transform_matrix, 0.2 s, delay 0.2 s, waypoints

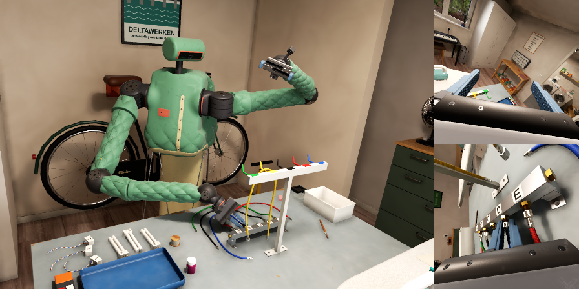R 550 455 44, 14 84 -53, 45 -53 -72, 12. L 449 502 686, 99 -11 -7, -9 -95 29, 110. Camera 1736 471 784, -94 -13 -31, -16 98 8
right matrix: 0.884 0.447 0.140 0.550 0.137 -0.532 0.835 0.455 0.448 -0.719 -0.532 0.044; gripper: 0.012
left matrix: 0.102 -0.088 0.991 0.449 0.283 -0.952 -0.114 0.502 0.954 0.292 -0.072 0.686; gripper: 0.110

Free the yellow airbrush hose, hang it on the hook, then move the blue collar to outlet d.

right matrix: 0.885 0.444 0.138 0.550 0.139 -0.536 0.833 0.454 0.444 -0.718 -0.536 0.044; gripper: 0.022
left matrix: 0.101 -0.088 0.991 0.448 0.282 -0.953 -0.113 0.501 0.954 0.291 -0.071 0.686
